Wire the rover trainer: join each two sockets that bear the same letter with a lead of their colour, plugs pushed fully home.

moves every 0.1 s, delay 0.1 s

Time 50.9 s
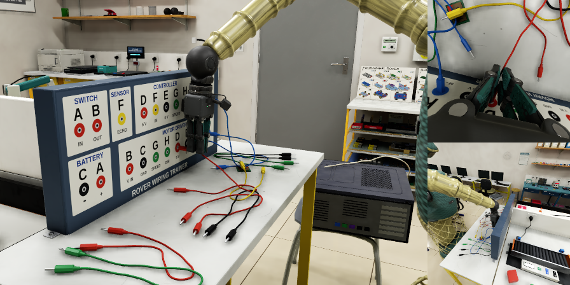C515 R492568520494600502456499410008e583445565

R484499509
R483500510
R485500509
hold
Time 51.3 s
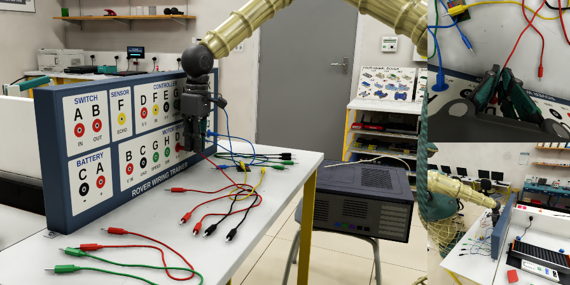C515 R490568521496600501456499410008e581446565

R486501509
R490501507
R494502504e502497500
R498502502
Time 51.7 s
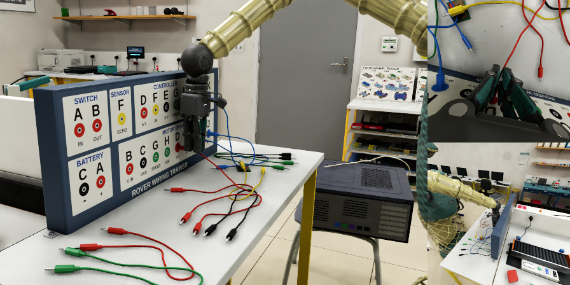C515 R490568520496600501456499410008e582446566

R501502500502500503516
R501502500
hold
hold
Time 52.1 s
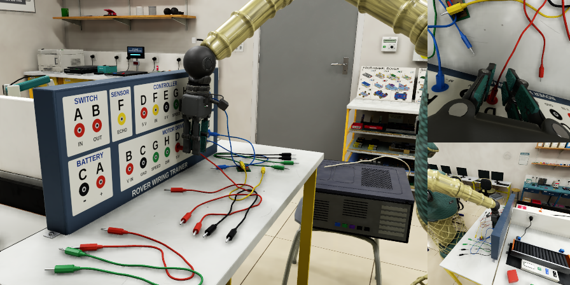C515 R491569520493600503456499410024e582444565

R501500499500500500500
hold
hold
hold
R503489499
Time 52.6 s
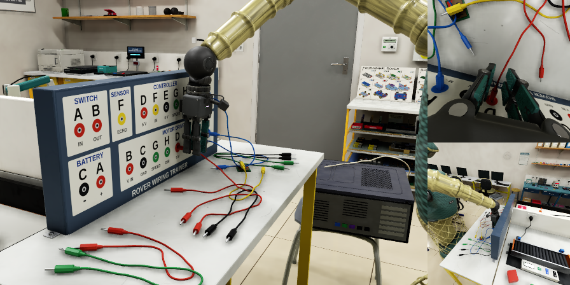C515 R491569520493600503456499410024e582444565

R506477497
R511467494e518484502
R514463490500498500500e520483503
R515473483500490499500
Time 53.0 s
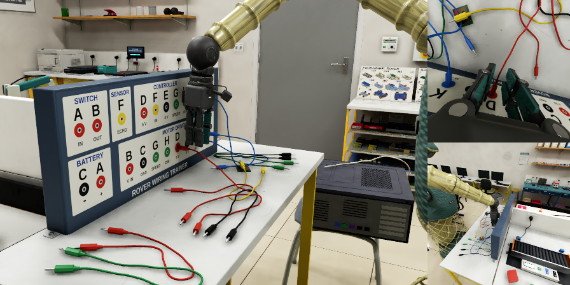C515 R494558518493600503456499410024e589438566

R512486475500482499500
R507498467500473498500e494505499
R502503462500466498500e485513498
R500507459500463498500e480516496
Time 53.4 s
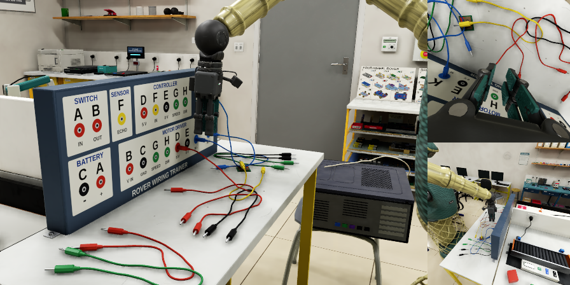C515 R499553507494600501487500401024e587438565

R498508458500462498500e477517493
R495508457500461499500e475518491
R494508458500461499514e473518488
R493508457500461498500e472519485
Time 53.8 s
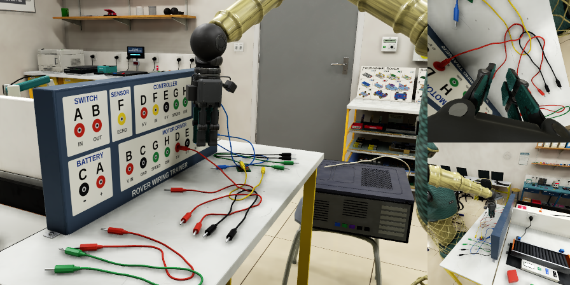C515 R497556489497600499544501410024e576446560

R492508456500462499500e471519482
R490508458500464499500e472518480
R491509461501467500500e473517479
R493515468500474500500
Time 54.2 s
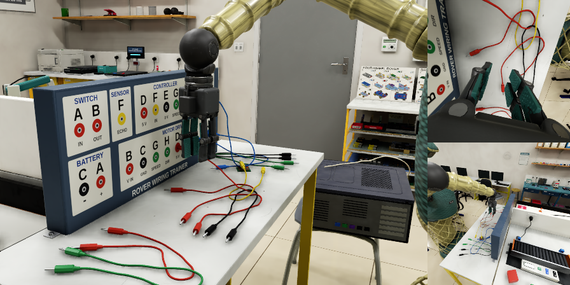C515 R493560470500600499585500448038e564454551

R495521477500482500500
R497529488500490500500
R499534495500496500500e488520496
R500531498e491519499
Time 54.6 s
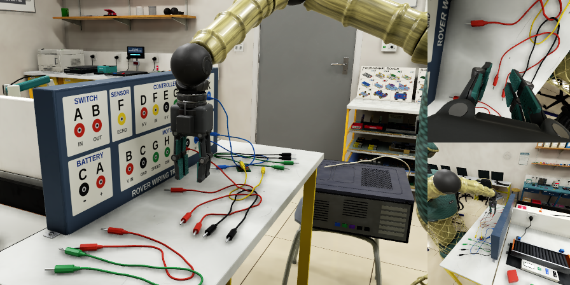C515 R491570462500600500595500469038e557462546

R501525499e494514500
R500515500e496508499
R500509500
R500503500
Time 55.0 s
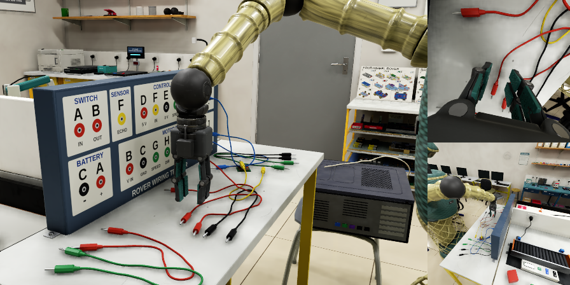C515 R491580461500600500595500470038e554466545

hold
hold
R500502498500500500483
R499504495
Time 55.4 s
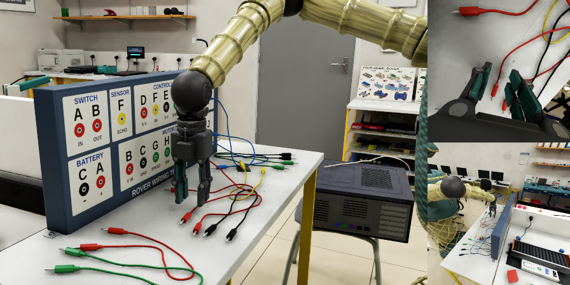C515 R491581461500600500595500470038e554466545

R498508492
R498511491
R499512493
R500510496
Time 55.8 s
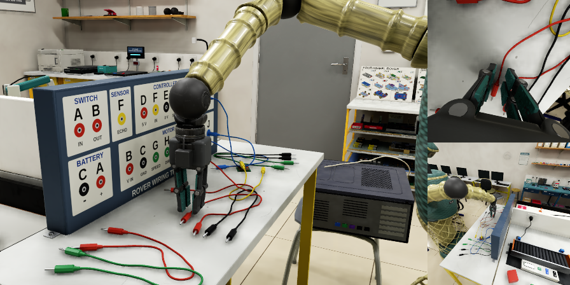C515 R491585458500600500595500470021e551468542

R500506499
R500503500500501501479
hold
R501500499500500500500
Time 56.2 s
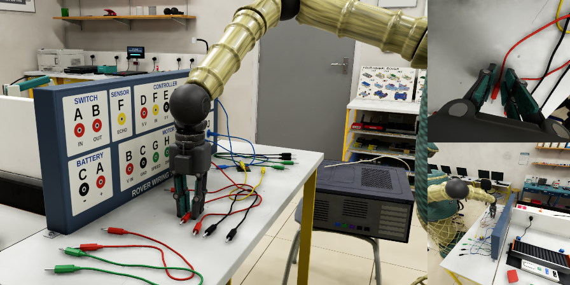C515 R491587458499600500595501469012e551469541

hold
R500499500
R500495500e502501504
R500487500
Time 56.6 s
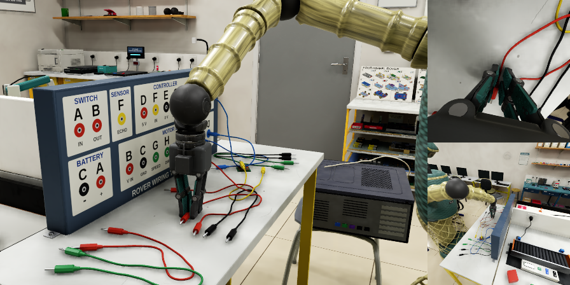C515 R491586458500600500595500469011e551469542

R500472500
R500458500500501500500e512477505
R500453502500506500500e514476506
R499458504500513499500e513476503
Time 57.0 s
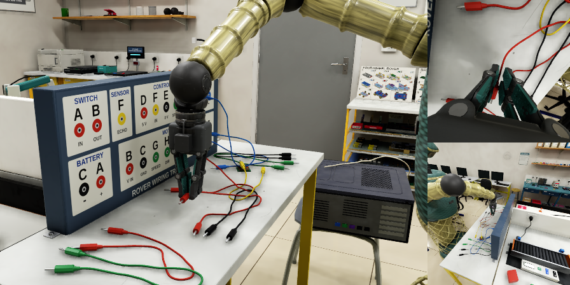C515 R491570458499600500594501465011e556460544

R497471506500523499500e510479500
R496485507500531499500e507482497
R496496507500536500500e504486494
R494501507500538500500e502487491
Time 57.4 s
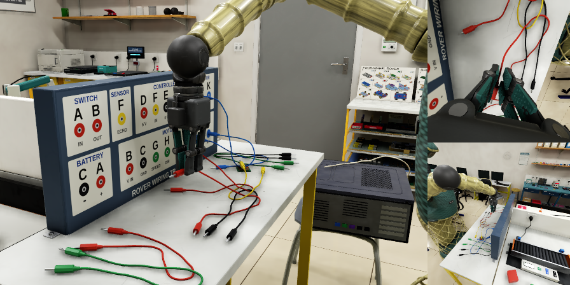C515 R489562461500600500571500429011e559452543

R493504506500539500500e500489489
R491503505500539500500e499490488
R490503504500539500500e498490486
R489503504500538500500e498489484
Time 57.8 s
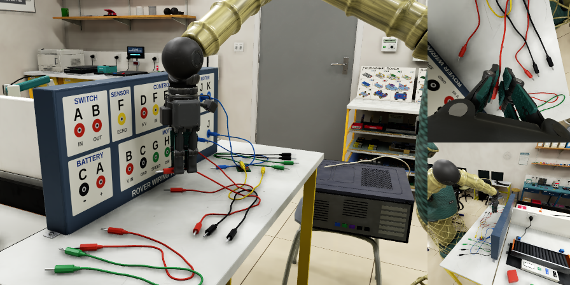C515 R486564463500600499519499402011e559448538

R487502504501537500500e497490483
R487503503501534500500e496493484
R486503504500529500500e496496487
R485504505500522500500e496499490
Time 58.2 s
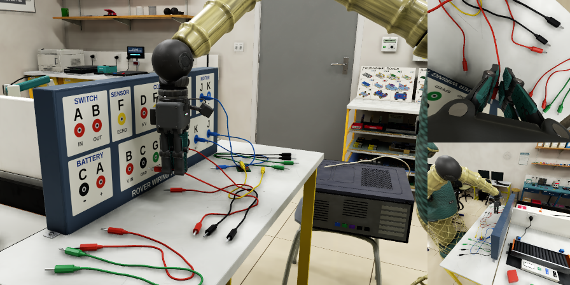C515 R480565465500600500469500405011e557445531

R484504507500513501500e495504494
R484505507500507501500
R486505506
R488504506
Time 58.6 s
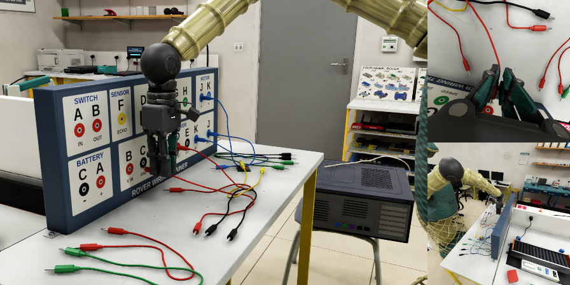C515 R473567468499600500456499410011e555447529

R492503504
R495502503
R498501501
hold
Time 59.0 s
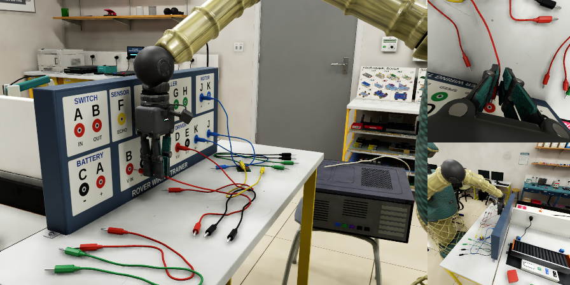C515 R470568469499600500456499410011e554449529

hold
hold
R498500500500501500500
R495500501
R492500502500501499500
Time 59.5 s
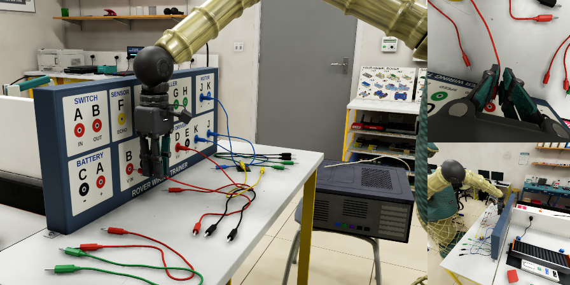C515 R470568469499600500456499410011e554449529

R491500504
R493500503500501500500
R495500502e499505503
R497500501e499504504
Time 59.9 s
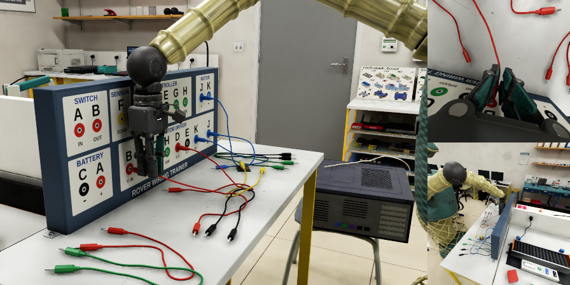C515 R467568471500600500454500411011e553451529

Re500501502
hold
hold
R497500501
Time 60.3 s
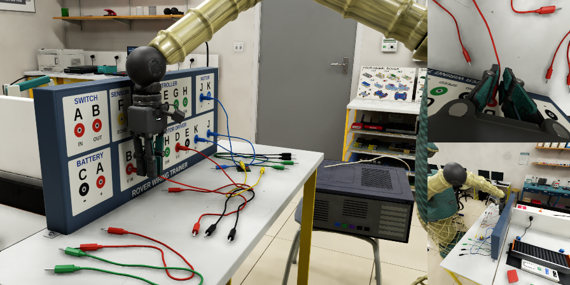C515 R466568471500600500454500411011e552452529

R496500501500500500510
R497500501500500501505
R497500501
R500500500500499500500
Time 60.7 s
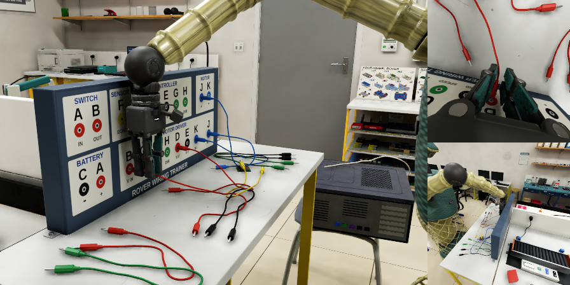C515 R465568471499600500454499411016e552452529

hold
R504500499501499502500
R507500498501499504500
R509500497502499504500
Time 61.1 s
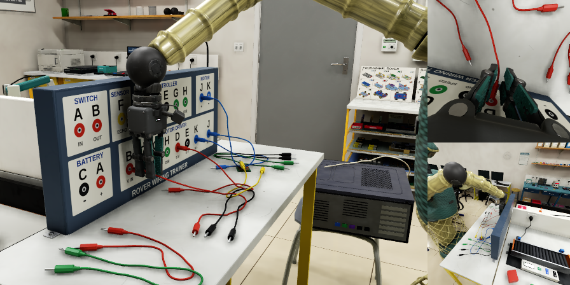C515 R467568471497600501456499410016e553450529

R508500497
R503500498501500501500
R501500499
hold
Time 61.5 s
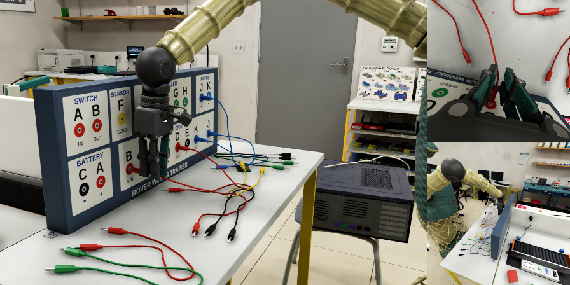C515 R469568470494600502456499410016e554447527

R501500500500500500491
R500500500
hold
hold
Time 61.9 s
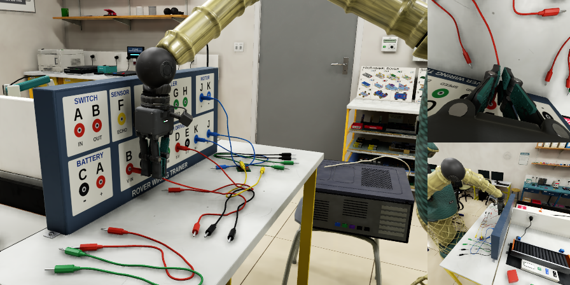C515 R469568470494600502456499410007e554447527

hold
R497500501
R494500503
R489499506
R486499509
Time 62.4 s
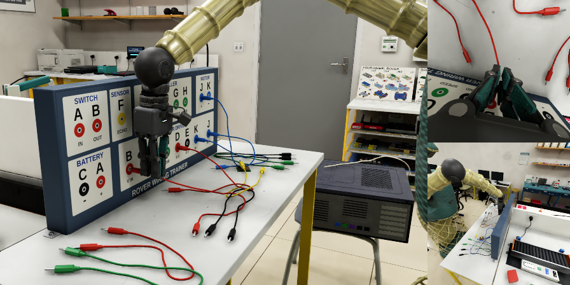C515 R467568471495600502456500410007e554448528

R484499510
R482498511e498507504
R483499511
R483499511
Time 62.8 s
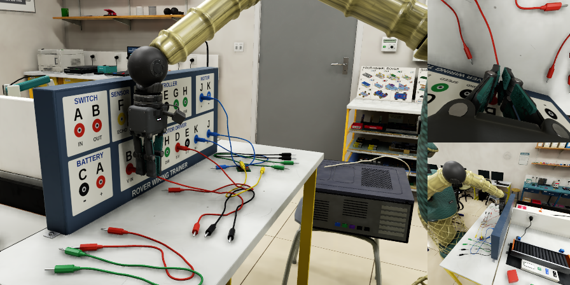C515 R466568472497600501457500410008e552451529

hold
R484500510
R488501508
R493501505
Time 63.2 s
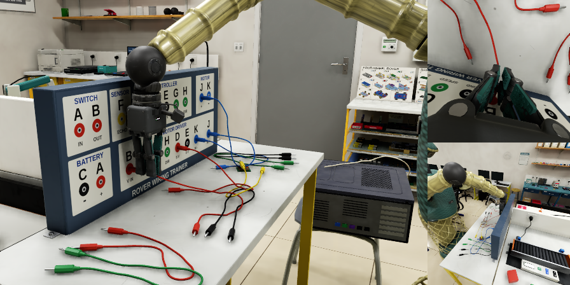C515 R466568472498600501456500410008e552452529

R497502502
R500502500501500504516
R500502500
hold
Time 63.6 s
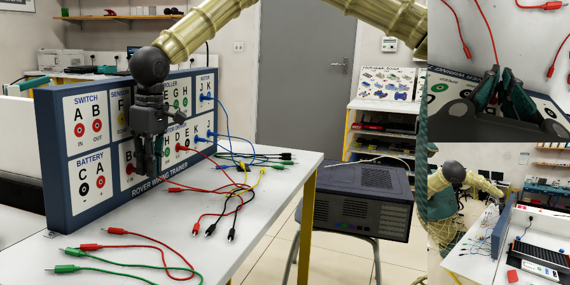C515 R466568472494600501456499410023e553449528

R500500499
hold
hold
hold
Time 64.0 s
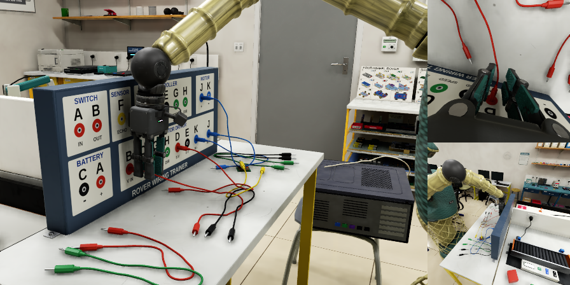C515 R466568471494600502456499410024e553449528

R503489498
R507478496e509487502
R513467493501499500500e513481503
R517464491500497500500
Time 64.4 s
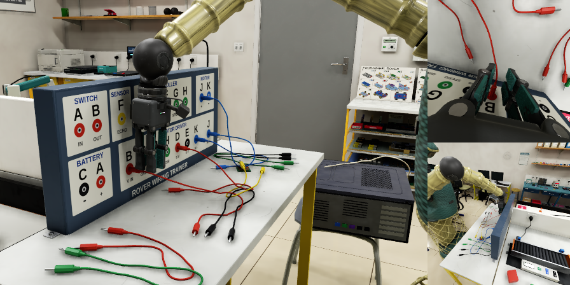C515 R469560470494600502457499410024e557444528

R521472490500491499500
R525486488500483499500
R528498487500474499500e508500515
R529503486500467498500e504508519
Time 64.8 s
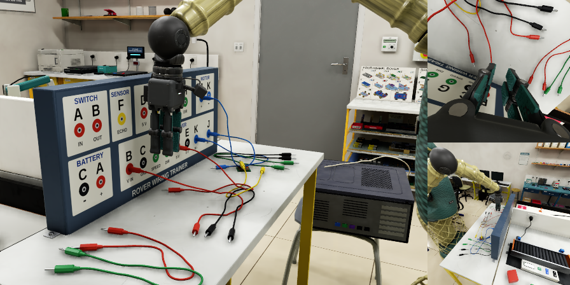C515 R479553464494600501481500402024e563438532

R528506486500463498500e501511517
R526507485500462498500e499513515
R525508484500462498500e498515513
R523508484500461499514e496515510
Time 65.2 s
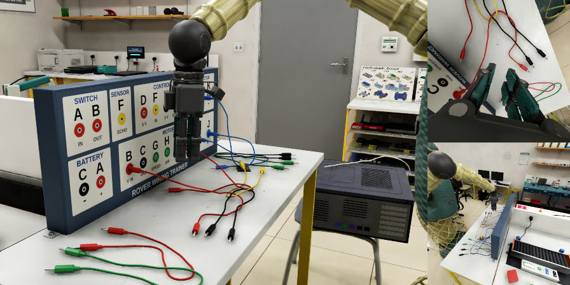C515 R491556458496600499537500407024e562443539

R522508484500461499500e494515507
R520508483501462498500e493514504
R518508482501465499500e492514501
R516509483501468499500e492513499
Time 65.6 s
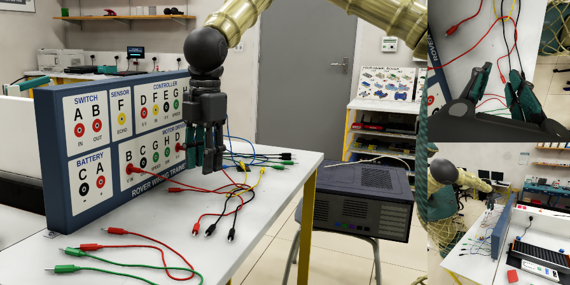C515 R500559451499600499581501442038e560449541

R512514487501475499500e490515497
R508521490500482499500
R504530494500490500500
R502535497500496500500
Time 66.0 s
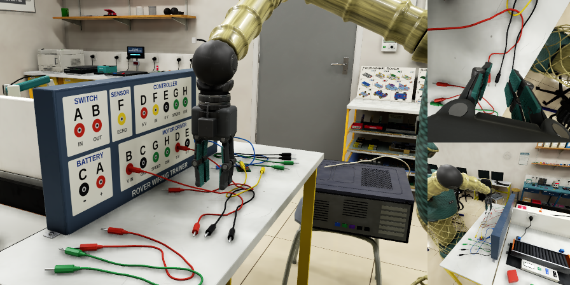C515 R504568446500600500595500467038e555455539

R501531498e490517496
R500524500e492515498
R500516501e495509499
R500508500e498505501
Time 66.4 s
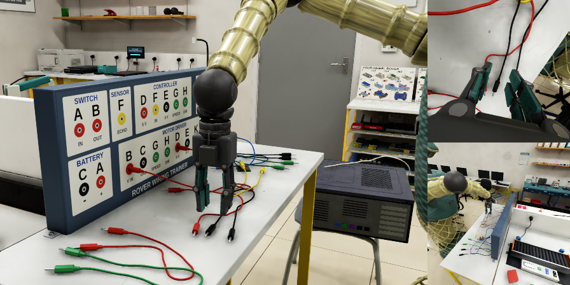C515 R504579446500600500595500468038e552461537

Re499502500
R500501500
hold
hold
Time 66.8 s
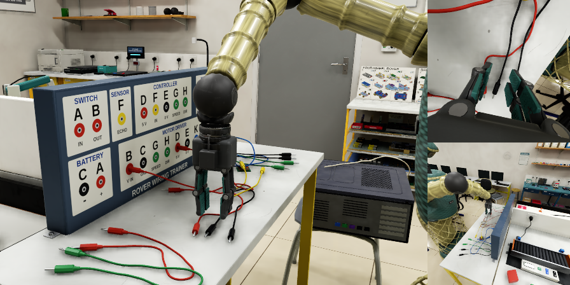C515 R504581446500600500595500468038e551462537

R501501498500500500483
R501504496500501500500
R501508494500502500500
R501511493500502500500
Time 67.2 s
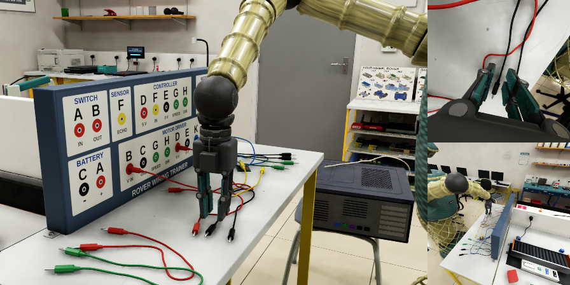C515 R504582445500600500594500467021e550463536

R501511494500502500500
R500509497
R500506499
R500504500500500500479
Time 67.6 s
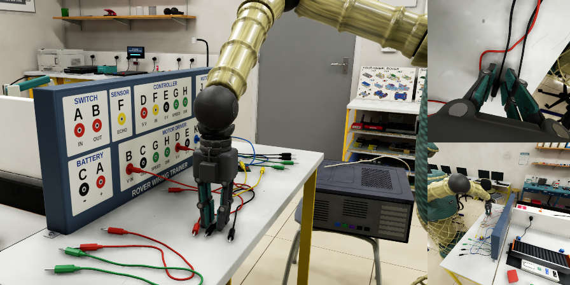C515 R504586443500600500594500465021e549464533

hold
hold
hold
R500499500
R500495500e502500503
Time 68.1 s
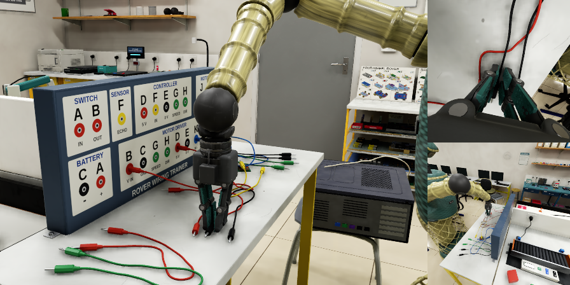C515 R504587443500600500594500465011e548464533

R500490500e503497504
R500480500500501500500e506489503
R497470499500504500500e508484503
R492468498500512500500e507483499
